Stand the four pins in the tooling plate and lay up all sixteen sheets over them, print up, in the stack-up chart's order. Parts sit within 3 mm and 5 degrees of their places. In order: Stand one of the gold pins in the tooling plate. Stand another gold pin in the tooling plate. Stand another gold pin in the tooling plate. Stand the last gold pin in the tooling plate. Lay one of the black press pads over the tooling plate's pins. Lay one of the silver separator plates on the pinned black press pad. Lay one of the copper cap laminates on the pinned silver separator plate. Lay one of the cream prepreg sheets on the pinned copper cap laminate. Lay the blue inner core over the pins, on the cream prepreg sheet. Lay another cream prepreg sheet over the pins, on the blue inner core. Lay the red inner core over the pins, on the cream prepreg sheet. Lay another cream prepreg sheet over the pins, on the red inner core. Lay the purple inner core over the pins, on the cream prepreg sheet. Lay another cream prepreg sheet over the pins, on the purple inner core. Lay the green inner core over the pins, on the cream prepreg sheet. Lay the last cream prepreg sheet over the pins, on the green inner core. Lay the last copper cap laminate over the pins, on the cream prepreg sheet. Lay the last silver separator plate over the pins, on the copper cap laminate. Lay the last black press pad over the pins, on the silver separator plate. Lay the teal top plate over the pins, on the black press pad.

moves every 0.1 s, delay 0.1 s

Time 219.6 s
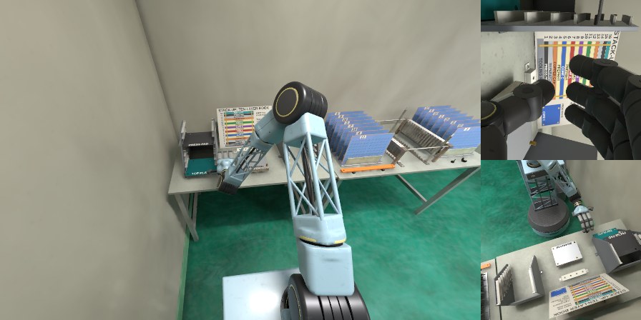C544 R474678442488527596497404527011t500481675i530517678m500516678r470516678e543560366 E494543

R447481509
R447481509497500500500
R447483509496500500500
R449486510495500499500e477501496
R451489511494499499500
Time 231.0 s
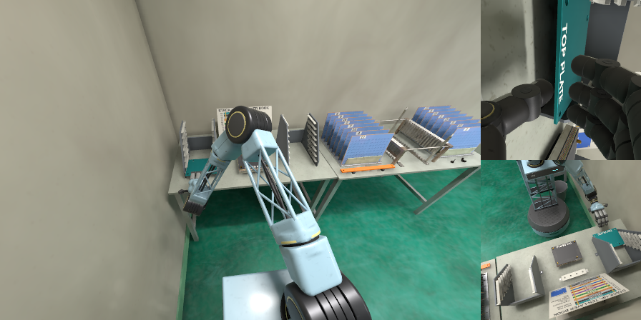C544 R437704424489540591496408540016t500480675i530519678m500519678r470519678e507579369 E494543

R482501506493499500500
R492500503
R498500501
hold
hold
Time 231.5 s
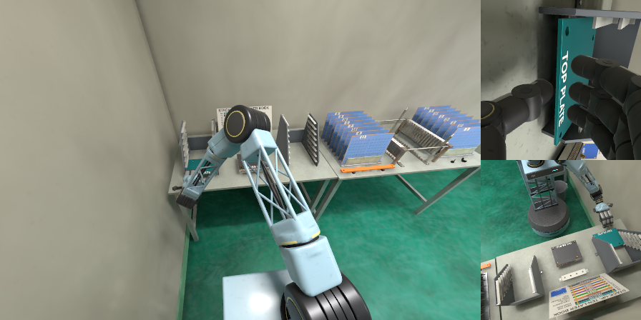C544 R431705426489547588495412547016t500480675i530519678m500519678r470519678e506578368 E494543

R500504506
R499508513499500499500
R499511519
R498509520
R499508519e504510506
R499505518e505509506
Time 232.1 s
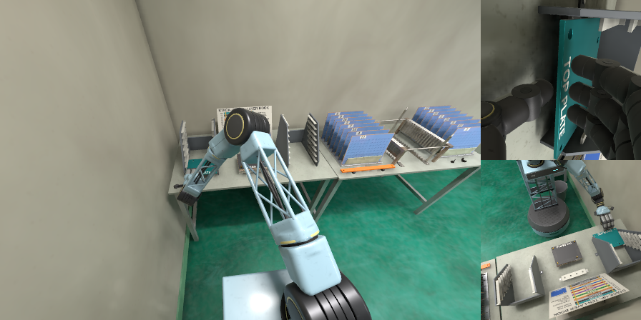C544 R430709433489548587494412547016t500480675i530519678m500519678r470519678e506583370 E494543

R499502516
R498500513t500501500i500498500r500499500
R499500509t500504500i500495500m500496500r500495500
R500500505
Rt500504500i500495500r500495500
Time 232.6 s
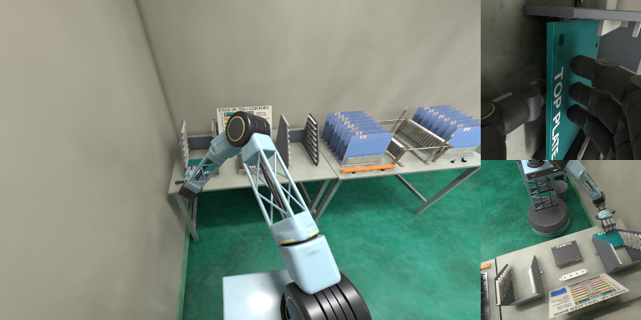C544 R429710440489548587494412547015t500480675i530517678m500518678r470518678e507585371 E494543

Rt500504500i500501500m500496500r500499500
R500500500t500499500i500501500m500496500r500501500
Rt500501500i500498500m500501500r500499500
Rt500511496i500492498m500495498r500493498
Rt500523489i500486495m500490495r500487495
Rt500529484i500483493m500484493r500483493
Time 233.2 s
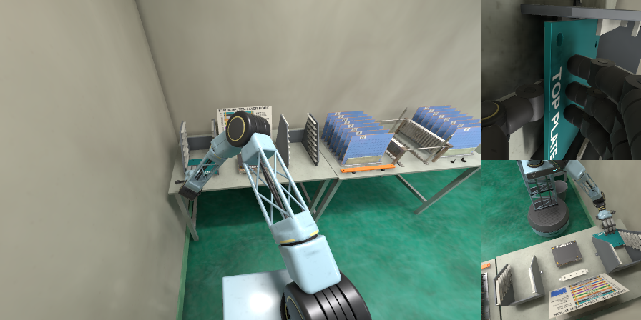C544 R429710440489548587494412547007t500484676i530514678m500515678r470514678e507585371 E494543

hold
Rt500527485i500483493r500483493
hold
hold
R501497491501500500500
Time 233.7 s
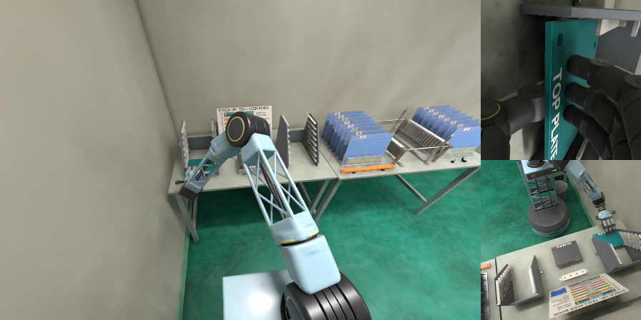C544 R429710440489547588494411546004t500486675i530514678m500513677r470513678e506585371 E494543

R502494482505500501500
R503491474509500501500
R503487472513500502500
R503482468516500502500
R504478465517500502500t500524488i500484493m500486494e480505493
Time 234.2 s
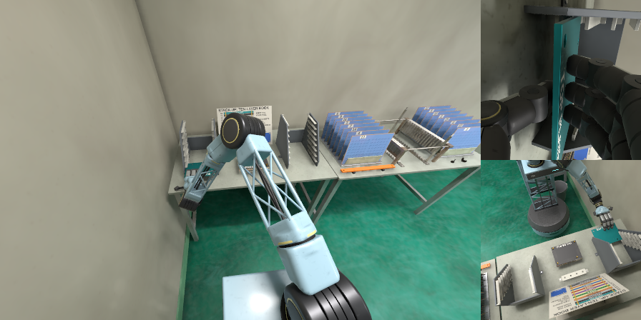C544 R430705430487532594496405532001t500489673i530512678m500513677r470513678e502585369 E494543

R504474460516501502500e481503492
R506474457514501502500t500521489i500483492m500485493r500483492
R506478456511501501500
R507484459507501501500t500518491i500481491m500483493r500482492
R513488471504501500500
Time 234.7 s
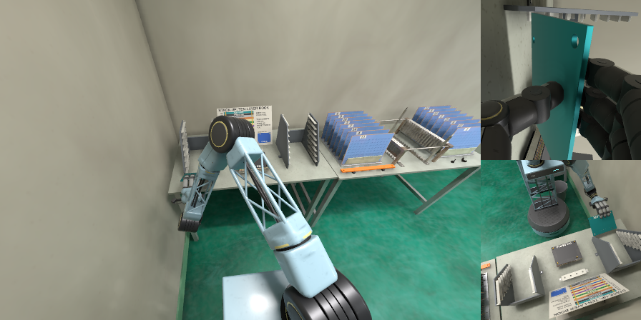C544 R434693407487510599500401510000t500492671i530514679m500514678r470513678e492584364 E494543

R521489485
R533488501
R542486511502501500500
R548485517e531483506
R550485518502500500500t500517492i500479490m500482491e534481505
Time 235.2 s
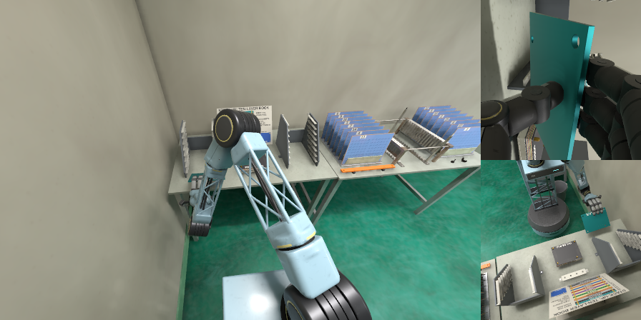C544 R451688407487508599500400508000t500492671i530514679m500514678r470513678e501577365 E494543

R551486518e534481503
R551486518e534482501
R549486520502501499500
R549489522502501499500t500516493r500483491
R547492526503500499500
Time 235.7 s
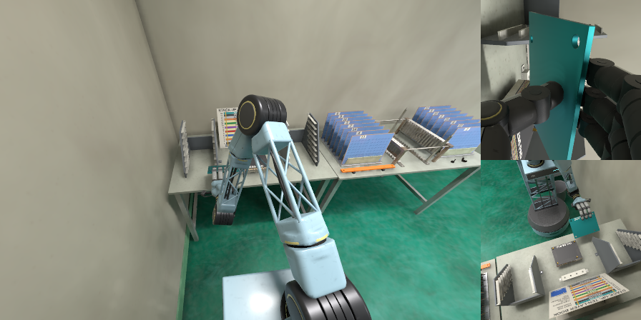C544 R474682416487507599499400507000t500491671i530514679m500514678r470512678e516568366 E494543

R546496529503500500500
R543499534503501500500
R540502536503501500500
R537505539503500500500e527507509
R535507540503500500500t500515494i500479489r500482491
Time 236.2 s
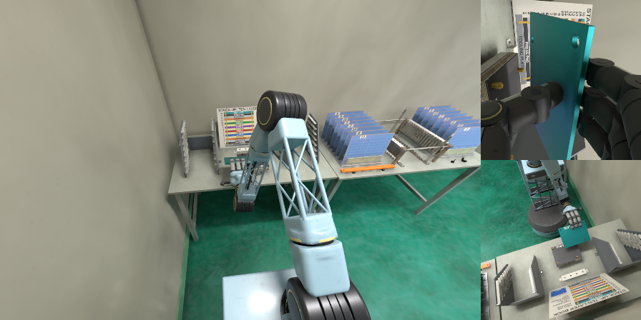C544 R497681433488503599500400503000t500491672i530514679m500513678r470512678e530566367 E494543

R534508540503500500500
R531507538503500500500
R526507532
R521506525502500500500
R512507514
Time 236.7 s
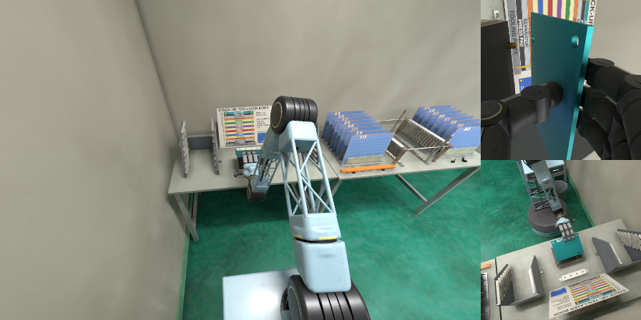C544 R512685452488500599500400500000t500491672i530514679m500513678r470512678e541571372 E494543

R506507507
R502504502
Rt500514495i500478489m500482491
hold
R500499500501500499500
R500500500
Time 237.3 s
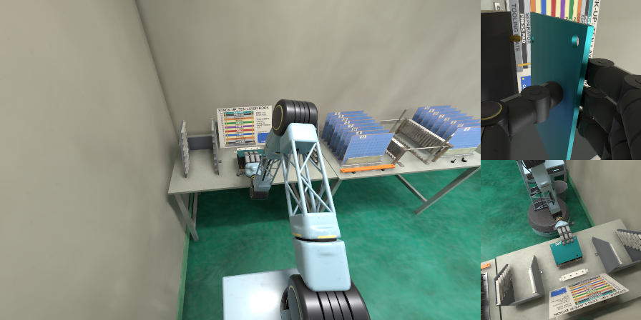C544 R515688455488499599500400499000t500491672i530514679m500513678r470512678e543575374 E494543

R499505500501500498500
R498509500501500497500
R498511501501501497500
R499509501500501497500
R500507499498500498500t500513495i500478488m500481490r500482490
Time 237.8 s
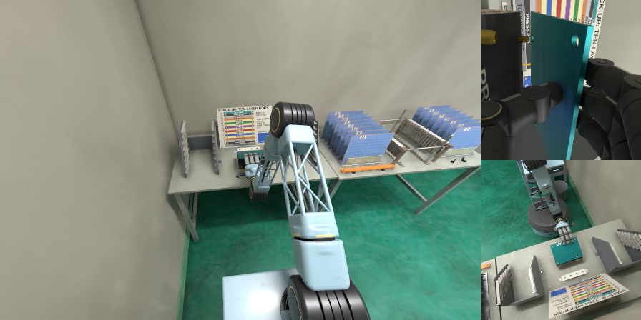C544 R514691455488499599497400499000t500491672i530514679m500513678r470512678e541578375 E494543

R500505498495500499500
R500503499494500499500
R499502499493501499500
R500501499492501499500
R500501499492500499500
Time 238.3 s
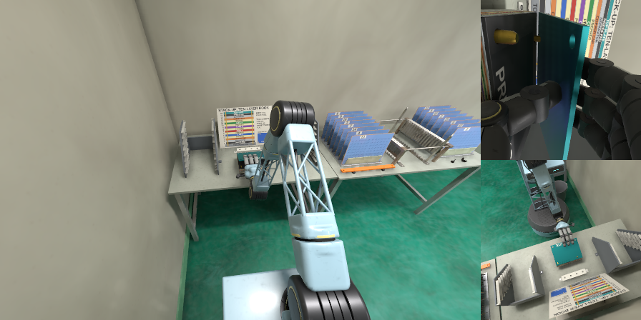C544 R514695455489508599495400508000t500490672i530513678m500512677r470511677e541575374 E494543

R501500499492500498500
R500502499491500498500
R500501499491500499500
R501501499491501499500t500516495m500484492r500485493
R501501499492501499500
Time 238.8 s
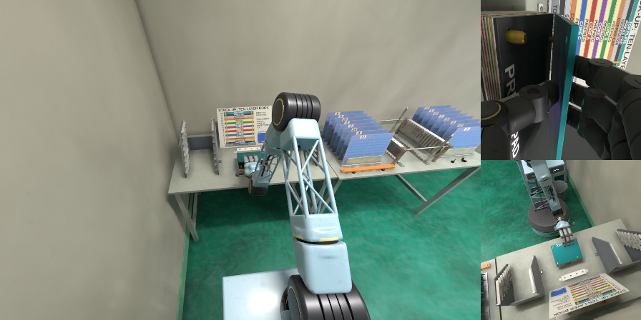C544 R514696454489523597493403523000t500488673i530512677m500511677r470510676e542567370 E494543

R500501499491500499500t500518493i500481490
R500502500490500499500t500520491i500483491m500487493r500487493
R500500500489500498500
R500501499489500498500t500522490i500484492m500488494r500489494
R500501499489501498500
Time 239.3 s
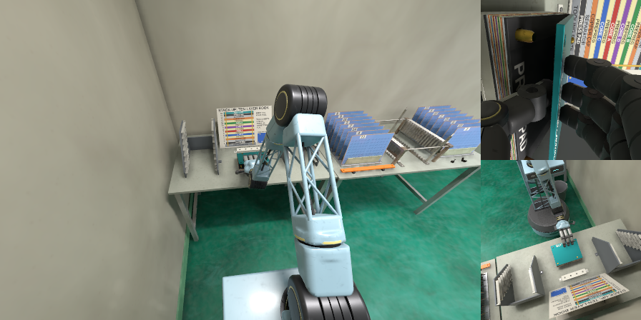C544 R514697454491539592492408539000t500485675i530510676m500509675r470508676e542559365 E494543

R500501499491501499500
R500500499493500499500
Rt500524489
hold
Rt500525488i500485493m500489495r500490496
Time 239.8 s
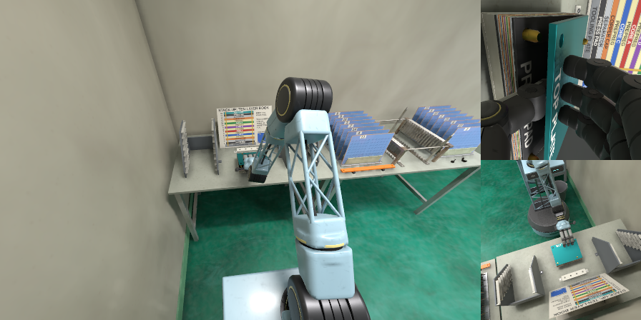C544 R514698453492551586491414550001t500484676i530510676m500509675r470508675e541554361 E494543

hold
R500500500t500519491i500488495m500492496r500493497
Rt500507498i500496499m500497499r500497499
R500499500t500499500i500501500m500501500r500500499
R500498500r500501500
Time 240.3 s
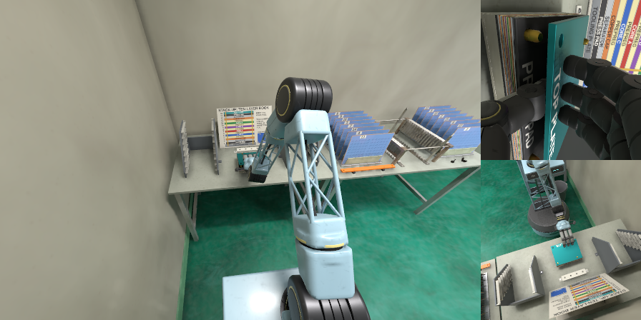C544 R514699453492551586491414550003t500483677i530510676m500509675r470508676e542554361 E494543

Rt500500499i500501500m500501500
R500498500t500501499i500501500m500502500r500502500
R501498499t500499499i500503500m500504500r500504500
R501498494t500498499i500504500r500504500
R501498489i500503500m500502500
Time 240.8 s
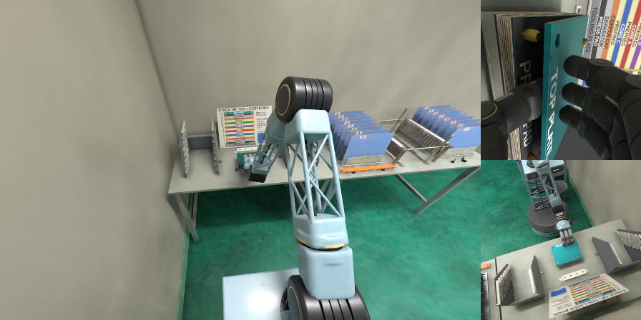C544 R515698453492551586490414551010t500478677i530512676m500512675r470510675e541554360 E494543

R502498480t500500498i500501500r500502500
R503499475t500502498
R503500475501500501500t500503498e506497498
R503499481503500502500
R503498485506500502500t500501500i500502501m500503501r500503501
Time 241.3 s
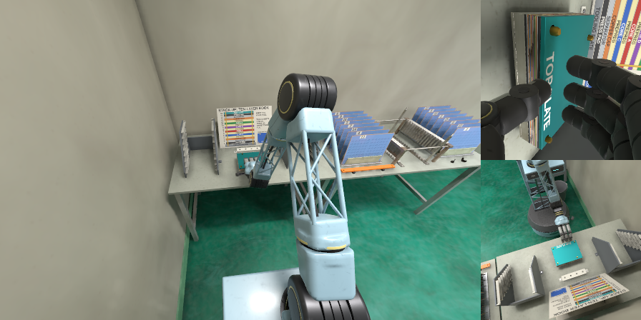C544 R516697443492550586491414550012t500478675i530514676m500513675r470513675e542551359 E494543

R501496486509499503500t500498500i500506501m500507502r500507502
R499494485510499503500t500494500i500510501m500511502r500511502
R497491484508499503500t500491501i500512502m500513502r500513502
R489484481t500491500i500511501m500512501r500512501
R481477478500499501500i500508501
